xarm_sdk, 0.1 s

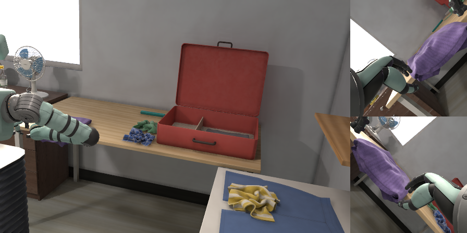R 459 -104 32, 56 0 -83, 83 9 56, 32, tips 12 17 105, 18 62 106, 3 62 106. L 459 103 32, 56 0 -83, -83 9 -56, 33, tips 12 -17 105, 18 -62 105, 4 -62 105. Base. Camera -1014 -1117 748, 93 21 -31, 25 -96 8
right.set_servo_cartesian([459.1, -103.8, 32.0, 146.2, 2.8, 94.5])
right.set_gripper_position(339)
right.move_thumb(12.4, 17.3, 104.9)
right.move_index(17.7, 62.1, 105.7)
right.move_middle(3.3, 61.9, 105.6)
left.set_servo_cartesian([459.3, 103.1, 31.6, -146.1, 2.7, -94.1])
left.set_gripper_position(345)
left.move_thumb(12.3, -16.9, 104.6)
left.move_index(18.2, -62.1, 105.5)
left.move_middle(3.7, -62.2, 105.4)
base.move(0.0, 0.0, 0.0)

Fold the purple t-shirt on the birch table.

right.set_servo_cartesian([457.2, -104.5, 25.7, 138.7, 3.2, 93.6])
right.set_gripper_position(380)
right.move_thumb(12.4, 16.3, 104.9)
right.move_index(17.7, 62.1, 104.7)
right.move_middle(3.3, 63.0, 105.6)
left.set_servo_cartesian([456.6, 103.0, 26.3, -138.3, 3.1, -93.7])
left.set_gripper_position(404)
left.move_thumb(12.3, -14.9, 104.6)
left.move_index(18.1, -63.1, 105.4)
left.move_middle(3.7, -63.2, 105.4)
base.move(-0.1, 0.0, 0.0)
